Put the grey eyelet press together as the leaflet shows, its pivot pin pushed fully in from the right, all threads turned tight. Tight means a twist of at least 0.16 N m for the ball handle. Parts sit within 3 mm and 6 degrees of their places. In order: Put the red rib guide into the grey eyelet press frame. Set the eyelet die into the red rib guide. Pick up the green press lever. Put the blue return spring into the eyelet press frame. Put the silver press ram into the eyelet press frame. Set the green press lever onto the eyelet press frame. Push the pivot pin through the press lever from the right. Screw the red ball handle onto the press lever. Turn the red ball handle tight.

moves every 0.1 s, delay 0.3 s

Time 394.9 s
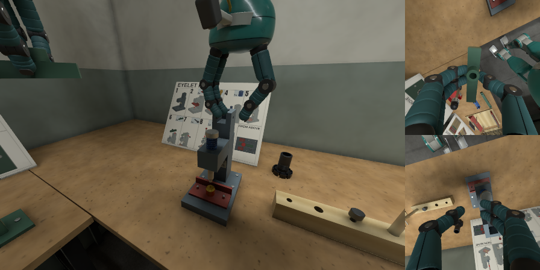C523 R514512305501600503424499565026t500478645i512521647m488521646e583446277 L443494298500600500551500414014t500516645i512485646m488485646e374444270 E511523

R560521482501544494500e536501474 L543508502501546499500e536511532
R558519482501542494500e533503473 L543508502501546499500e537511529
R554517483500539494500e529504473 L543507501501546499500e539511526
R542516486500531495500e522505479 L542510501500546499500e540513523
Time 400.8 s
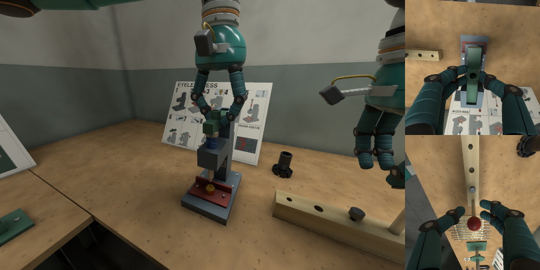C523 R567529289518598492543500590026t500478645i512521647m488522647e615448255 L507516315502600501410502543017t500518645i512484647m488484647e431467307 E511523

hold
Lt500504500i500495500
hold
hold
L500494500
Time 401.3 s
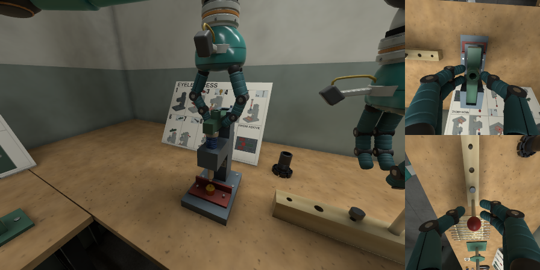C523 R567529289518598492543500590026t500478645i512521647m488522647e615448255 L507517315502600501410502543029t500524645i512478646m488477647e431467307 E511523

R500502500 L500483500
R500512501 L496473499
R500530500 L487468497
R500539500 L472469494
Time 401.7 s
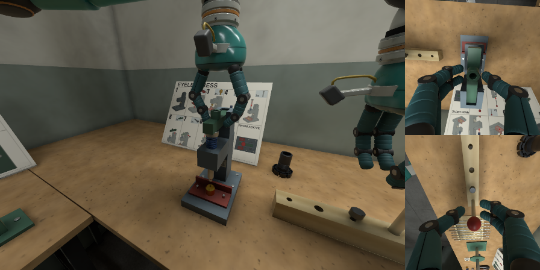C523 R567529289518598492543500590026t500478645i512521647m488522647e615449255 L507516315502600501410502544033t500525645i512476647m488475647e431466307 E511523

R500533500500500501500 L453476490
R499520500 L441482487
R499508499 L437484485500499500500e439488478
L437484485e439486471
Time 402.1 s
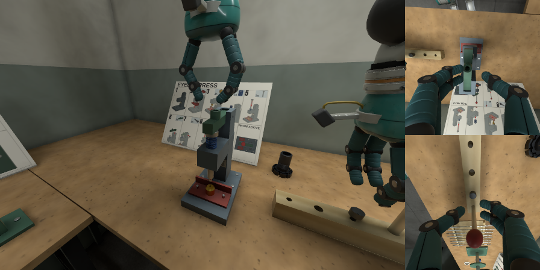C523 R567540289518598492543500590026t500478645i512521647m488522647e614454257 L500503314502600501410502543033t500525645i512476647m488475647e425460306 E511523

R500500500 L437484486e442486465
L437483486
L437484485
L438483486
